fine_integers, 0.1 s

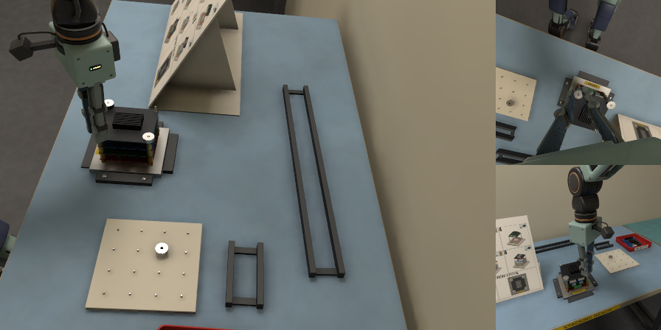R 376 103 99, 0 0 -100, -57 82 0, 17. Base. Camera 585 -499 675, 6 68 -73, 100 1 9
37563,10283,9946,9367,-29975,13,1713,0,0,0

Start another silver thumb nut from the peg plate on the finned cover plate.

37581,10269,9853,9102,-30056,14,936,2,13,0
